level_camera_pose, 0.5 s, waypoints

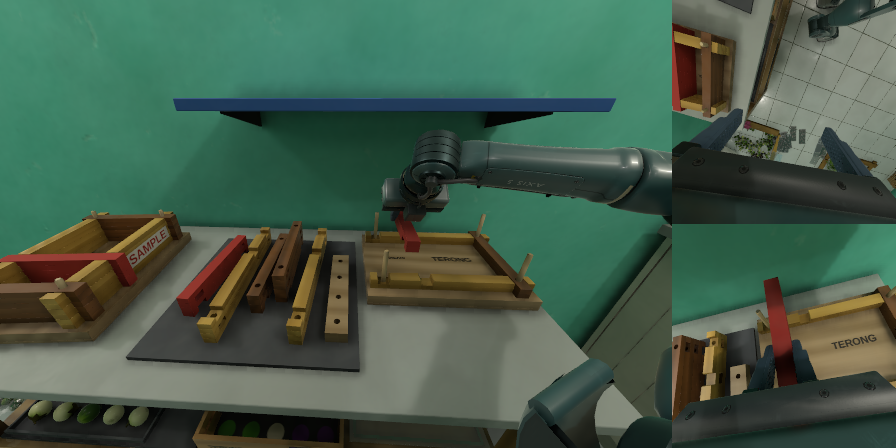R 146 231 476, 3 75 66, 100 1 -5, 23. L -534 84 86, 1 100 0, 6 0 -100, 110. Base. Camera 1240, 0 47 88, 100 0 0
R537558369503575566600501495023 L367521271501600500506500400110 B500500500

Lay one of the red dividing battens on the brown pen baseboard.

R549574370503575567600500495000 L367521272501600500505500400110
